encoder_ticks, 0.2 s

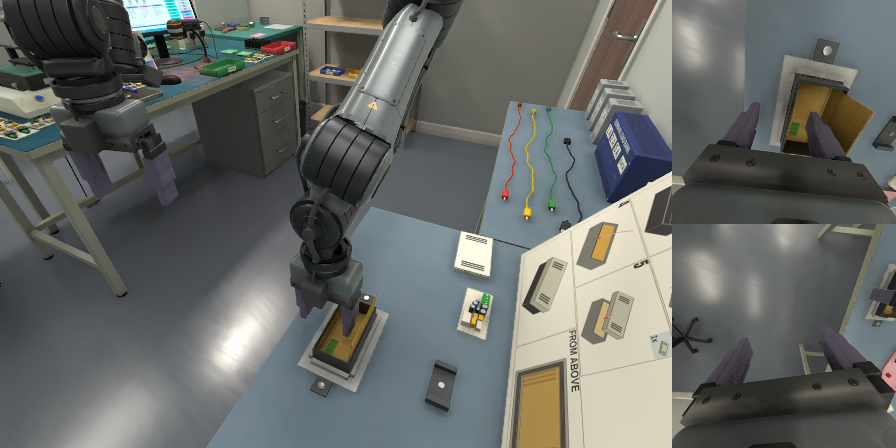R joints 30 -13 -36 80 20 -112 19, 503 48 230, 0 0 -100, 0 100 0, 94. L joints 53 36 -75 56 -66 -19 87, 525 331 36, 0 0 -100, 26 96 0, 66. Torso joints 627. Base. Camera 849 403 493, -77 -14 -62, -18 98 1
2385,1898,1635,2956,2281,769,2261,94,2653,2455,1190,2688,1300,1828,3040,66,627,0,0,2048

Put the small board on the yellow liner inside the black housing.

2385,1898,1635,2956,2281,768,2261,94,2683,2500,1198,2795,1236,1824,3121,94,626,0,0,2048
